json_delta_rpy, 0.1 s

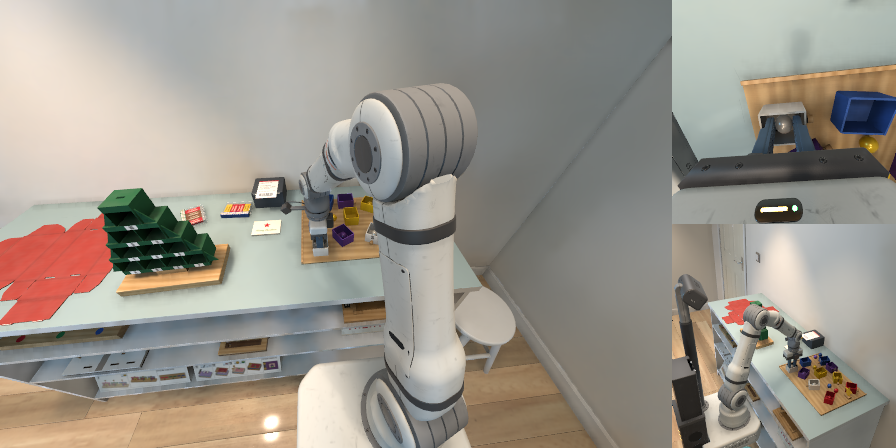R 490 149 37, -1 0 -100, 100 0 -1, 25. Base. Camera 5 142 584, 72 -7 -69, -9 -100 0

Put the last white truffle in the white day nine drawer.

{"arm": {"position": {"x": 0.3, "y": 0.2, "z": -1.6}, "grip": 0.20}}
